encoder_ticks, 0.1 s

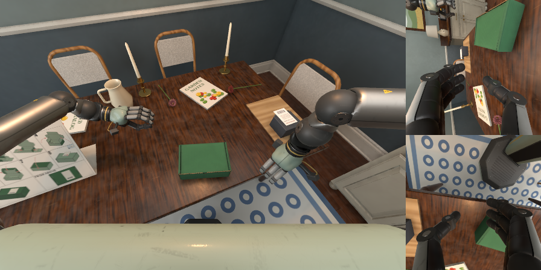R joints 113 62 -125 138 -70 -1 36, 347 -264 953, -4 5 -100, -59 80 7, 49, tips 0 -34 145, 23 33 146, 0 32 146, -23 32 146. L joints 59 61 -73 79 -50 52 29, 555 235 979, 5 -93 -37, -2 37 -93, 34, tips 0 27 144, 23 -24 147, 0 -25 147, -23 -25 147. Torso joints 778. Base. Head 0 55. Camera 127 1 1497, 57 0 -82, 0 -100 0
3331,2748,625,3618,1255,2038,2460,49,0,-34,145,23,33,146,0,32,146,-23,32,146,2722,2744,1216,2951,1482,2637,2376,34,0,27,144,23,-24,147,0,-25,147,-23,-25,147,778,0,0,2048,2049,2674

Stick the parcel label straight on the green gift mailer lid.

3330,2749,625,3616,1255,2038,2457,49,0,-35,145,23,33,146,0,33,146,-23,33,146,2723,2743,1216,2950,1482,2636,2377,34,0,27,144,23,-24,147,0,-25,147,-23,-25,147,778,1,-3,2045,2049,2673
